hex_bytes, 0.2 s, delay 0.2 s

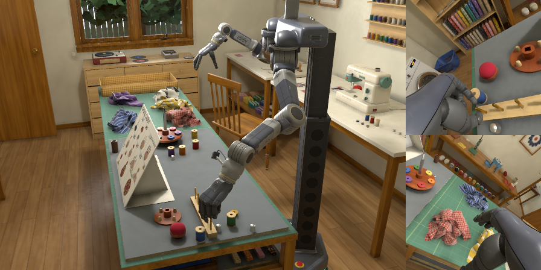R 12 523 2204, 0 100 0, -98 0 -19, 96, tips 15 -12 123, 21 106 124, 4 106 125, -13 107 122, -28 104 102. L 14 759 1081, 0 100 0, 82 0 58, 8, tips 15 -31 124, 15 -63 125, 6 -44 74, -10 -40 66, -22 -39 60. Base. Camera 841, -1 39 92, 100 2 0

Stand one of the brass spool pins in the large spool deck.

8008008008008008000008008008008008008008008008008008008008008008007FE805801800800800EA6800800800800800800800800800800800800800800800800800800
